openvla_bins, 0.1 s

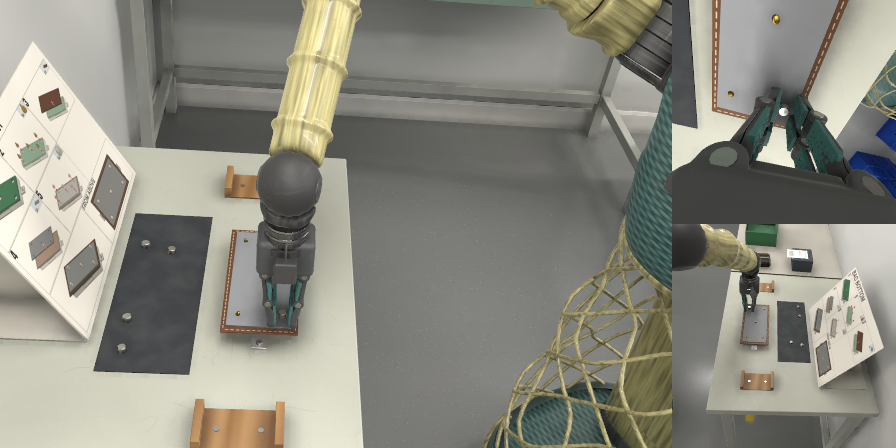R -80 126 1210, -8 78 63, 100 5 7, 19. Base. Camera 918, 9 -77 -63

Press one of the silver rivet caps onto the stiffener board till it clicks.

128 128 128 128 128 128 51 128 128 128
